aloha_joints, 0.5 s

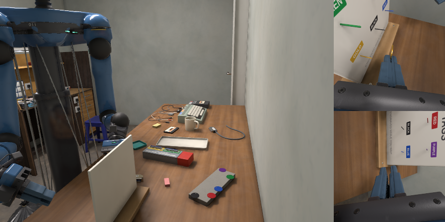R joints 22 15 95 54 -95 27, 580 -220 139, 41 71 -58, 38 44 81, 9. L joints -17 -4 112 24 -60 145, 524 0 101, 59 -54 -60, -72 -69 -9, 1. Torso joints 632. Camera 1209 -304 521, -74 62 -27, 65 76 -5
[-0.293, -0.064, 1.951, 0.413, -1.051, 2.533, 0.01, 0.378, 0.257, 1.659, 0.947, -1.654, 0.475, 0.09, 0.632]

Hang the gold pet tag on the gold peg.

[-0.216, -0.081, 1.905, 0.528, -0.971, 2.441, 0.00, 0.378, 0.256, 1.661, 0.947, -1.654, 0.475, 0.10, 0.632]
